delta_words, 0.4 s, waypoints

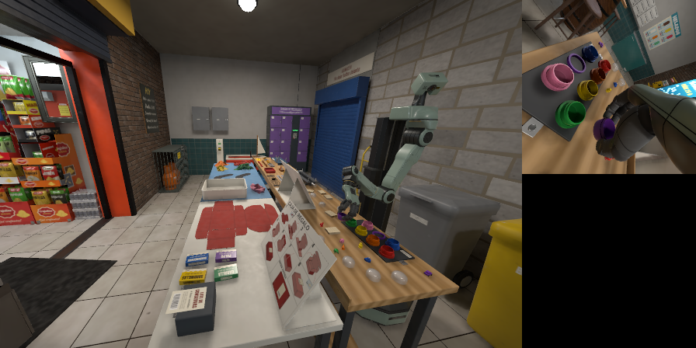R 474 491 877, -41 91 -3, 8 1 -100, 42, tips 20 24 149, 31 85 150, 8 86 150, -13 51 69. Base. Camera 565, 1 28 96, 100 -2 0

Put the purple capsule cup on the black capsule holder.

R right 110 near 68 ccw 25 close 14t501507499i499497499m500497499r500500500 B500500500
